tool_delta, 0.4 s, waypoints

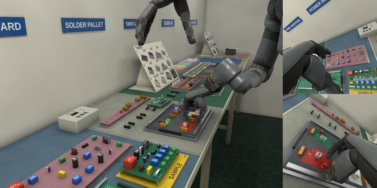R 200 357 845, 0 100 -1, -80 0 61, 18, tips 17 21 124, 25 69 125, 6 43 75, -13 40 66. L 59 39 567, 0 100 0, 100 0 -3, 96, tips 17 13 122, 29 -106 123, 6 -107 125, -18 -107 121. Base. Camera 401, 0 30 96, 100 1 0

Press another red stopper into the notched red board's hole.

R495480490513499500498t499502499i500499500m500500499r500500500 L500500500
